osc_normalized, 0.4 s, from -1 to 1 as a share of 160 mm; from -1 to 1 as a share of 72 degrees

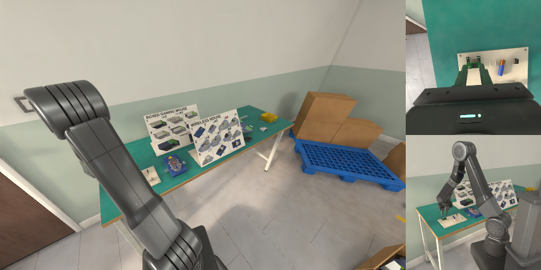R 535 218 71, 33 8 -94, 23 -97 0, 27. Base. Head -20 34. Camera -86 -29 687, 77 -29 -57, -35 -94 0

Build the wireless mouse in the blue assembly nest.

[0.003, -0.001, -0.199, -0.001, 0.001, 0.007, 0.50, 0.000, 0.000, 0.000, 0.000, 0.000]
